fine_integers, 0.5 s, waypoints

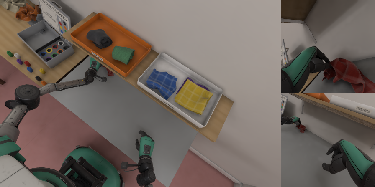R 458 -138 142, 26 42 -87, 89 25 38, 18, tips 15 24 124, 15 70 126, 6 43 74, -10 40 66, -21 39 59. L 759 385 52, 70 19 -69, -60 -35 -72, 0, tips 15 -44 125, 16 -58 127, 6 -44 70, -10 -40 62, -21 -40 56. Base. Camera 322 -132 978, 38 15 -91, 58 -81 11
45780,-13791,14181,-17302,-24599,-7883,1760,1504,2406,12449,1542,7002,12576,621,4331,7434,-987,4047,6556,-2148,3888,5921,75907,38455,5194,-20690,13050,-7098,0,1483,-4358,12542,1560,-5777,12687,615,-4403,7003,-963,-4027,6151,-2077,-3960,5615,0,0,0

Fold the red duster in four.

45774,-13788,14186,-17407,-24554,-7881,1747,1494,2303,12452,1522,7064,12574,611,4342,7380,-990,4052,6508,-2071,3866,5929,74469,37320,7395,-21015,13549,-7016,54,1888,-7722,10974,2276,-2412,11063,615,-4410,6545,-957,-4113,5679,-2118,-4071,5209,3,29,2
